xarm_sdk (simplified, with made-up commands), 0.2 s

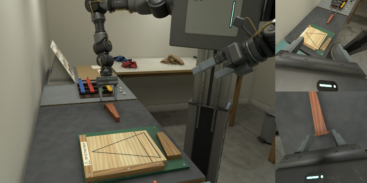R 171 -484 916, 26 29 -92, 74 -67 0, 68. L 479 80 1205, -18 -80 -58, -90 37 -22, 110. Base. Camera 1166 205 1361, -84 -43 -32, -47 88 4
right.set_servo_cartesian([171.3, -484.2, 916.3, 179.8, -23.0, 48.1])
right.set_gripper_position(527)
left.set_servo_cartesian([479.5, 79.9, 1205.3, -158.9, -51.9, -128.9])
left.set_gripper_position(850)
base.move(0.0, 0.0, 0.0)

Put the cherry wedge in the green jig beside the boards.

right.set_servo_cartesian([171.4, -484.3, 913.2, 179.8, -23.0, 48.1])
left.set_servo_cartesian([479.4, 79.9, 1205.4, -158.9, -51.8, -128.9])
